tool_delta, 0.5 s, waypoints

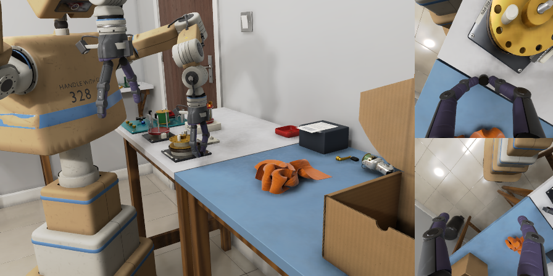R -197 153 802, 0 100 0, 31 0 95, 126, tips 0 -74 146, 0 74 147. L -42 378 1112, 1 100 0, 43 0 90, 16, tips 0 17 146, 0 -16 146. Base. Camera 1236, -2 29 96, 100 5 0

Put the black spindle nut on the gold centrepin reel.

R500500500500500500500 L543526426500501415485t500489496i500515495 B500500500
